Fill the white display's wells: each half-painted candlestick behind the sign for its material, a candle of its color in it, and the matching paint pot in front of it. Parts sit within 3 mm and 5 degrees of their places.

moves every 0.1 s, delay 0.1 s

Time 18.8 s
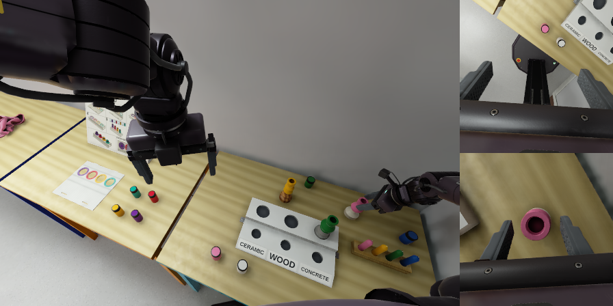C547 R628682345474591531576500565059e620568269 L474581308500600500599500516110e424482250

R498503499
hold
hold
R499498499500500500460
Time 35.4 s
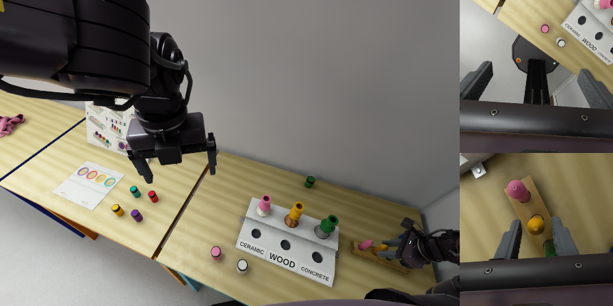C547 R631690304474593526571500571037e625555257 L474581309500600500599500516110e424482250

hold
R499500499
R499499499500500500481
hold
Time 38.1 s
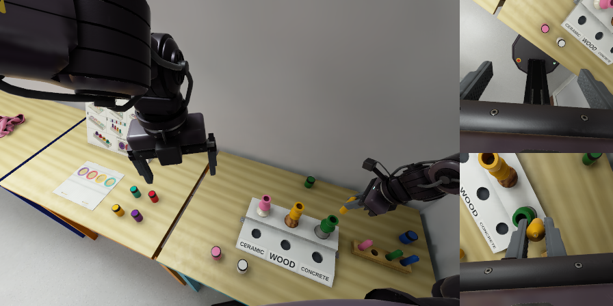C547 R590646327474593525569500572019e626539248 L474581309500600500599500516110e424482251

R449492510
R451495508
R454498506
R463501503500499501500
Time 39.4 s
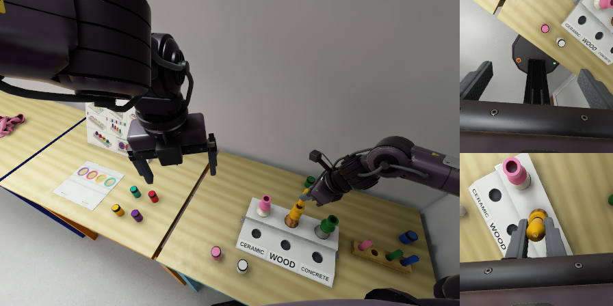C547 R558646333473593524567500574019e624557263 L475581309500600500599500516110e425482250

R500510498501500499500
R500511499
R499512499
R499513498
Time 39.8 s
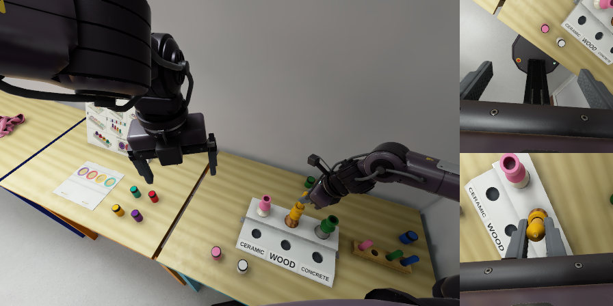C547 R558650333474593525567499574019e624558264 L475581309500600500599500516110e425482250

R500512498
R500509499
R499505499
hold
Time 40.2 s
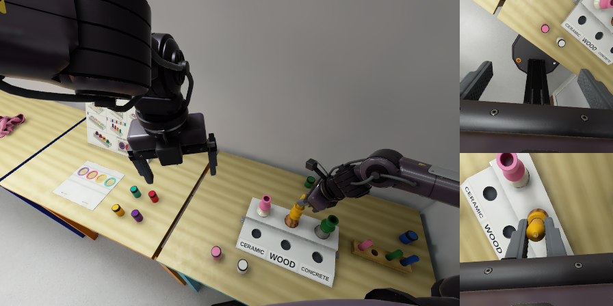C547 R559654333473593525567499574019e624560265 L475581309500600500599500516110e425482251

hold
R500503499499500500518
hold
hold
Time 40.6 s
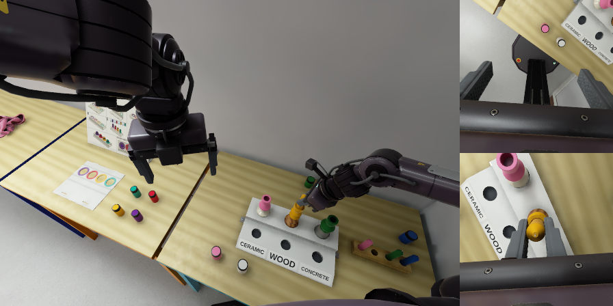C547 R559654333473593525567500574019e623560265 L475581309500600500599500516110e425482251

hold
R499500499
hold
hold
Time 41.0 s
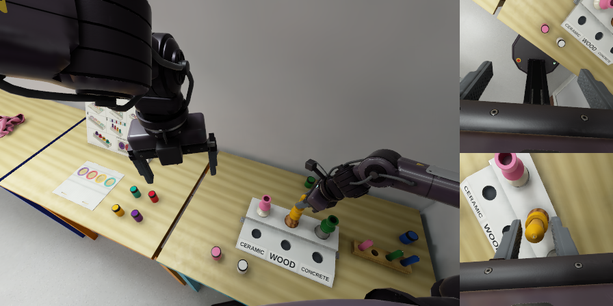C547 R559656333473593524567500574037e623560265 L475581309500600500599500516110e425482250

hold
hold
hold
hold
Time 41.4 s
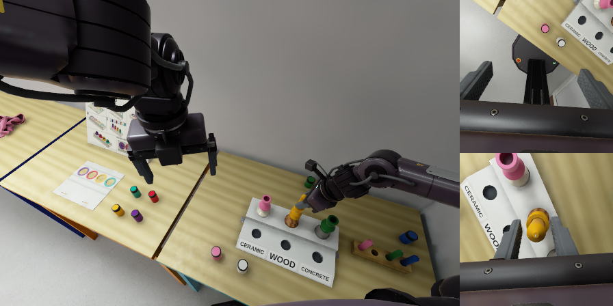C547 R559655333473593524567500574037e623560265 L475581309500600500599500516110e425482251

hold
R500492497
R504487494
R514489491
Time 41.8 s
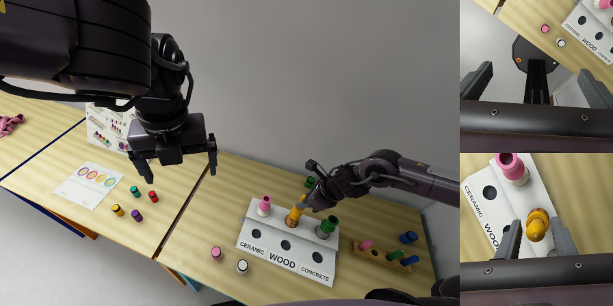C547 R559654333473593524567500574037e623560264 L475581308500600500599500516110e425482250

R524495487500501500500
R536502483500502500500
R544508480500503500500
R548512479500503499500
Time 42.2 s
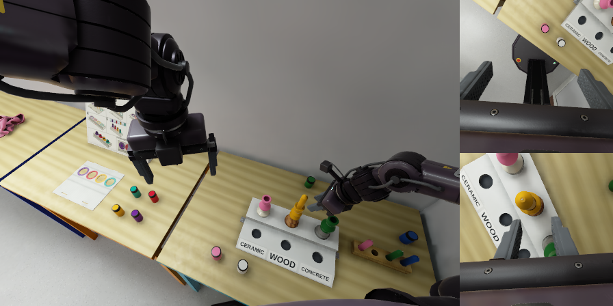C547 R569652328474593525569500573037e626550257 L475581308500600500599500516110e425482250

R549513479500503499500e500481484
R548513480499503499500e500486486
R548512480499503499500
R548513479499502499500
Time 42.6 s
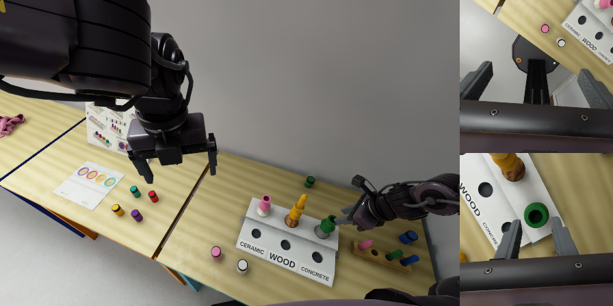C547 R590658319476594525572500570037e626540250 L474581309500600500599500516110e424482251

R548514479500502499500
R548514479500503499500
R548514479499502499500
R547514479499502499500
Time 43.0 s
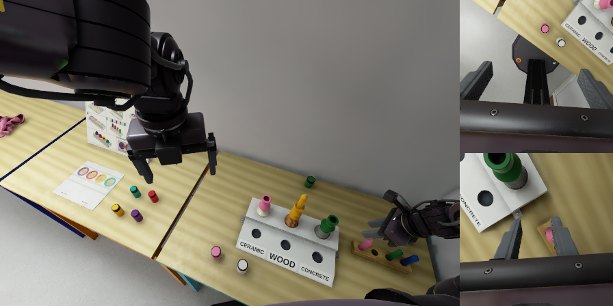C547 R612664310478594525574500567037e625537248 L474581309500600500599500516110e424482251

R546515479499502499500
R545515480499502499500
R542514481
R533511485500501499500
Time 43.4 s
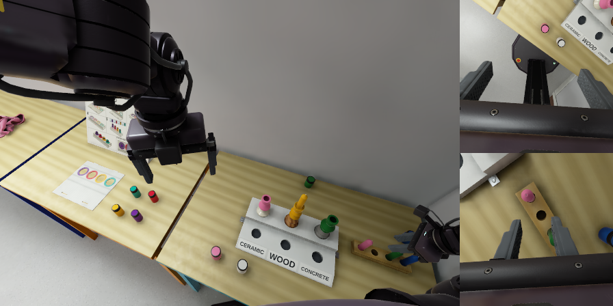C547 R633671302479595524576500565037e625539250 L474581309500600500599500516110e424482251

R524509489
R514506493500501499500
R507504496
hold
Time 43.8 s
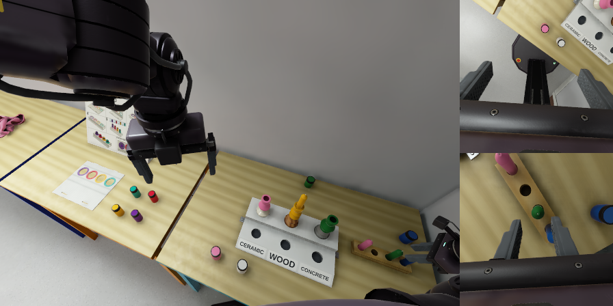C547 R644676297480595524577500564037e626543252 L474581309500600500599500516110e424482251

hold
hold
hold
R499505500499500500500
